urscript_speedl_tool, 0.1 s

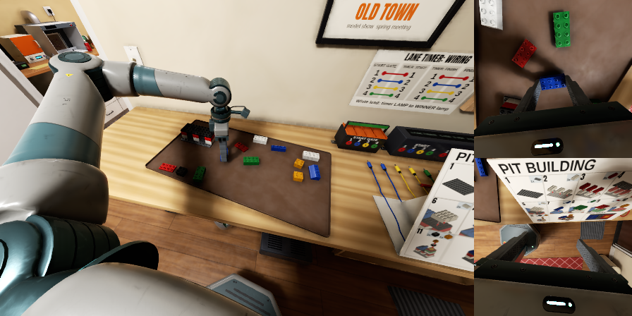R 543 246 80, 0 100 0, 92 0 -39, 128. L -55 467 487, 0 100 0, 5 0 -100, 62. Base. Head 23 46. Camera 499, 0 72 70, 100 0 0

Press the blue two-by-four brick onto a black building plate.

speedl(in_tool([0.000, 0.000, 0.000, 0.00, 0.00, 0.00]), a=5) # right
rq_move(0) # right
speedl(in_tool([-0.110, -0.107, -0.147, 0.00, 0.00, 0.28]), a=5) # left
rq_move(151) # left
set_base([0.000, 0.000, 0.00])
set_head([0.00, 0.00])
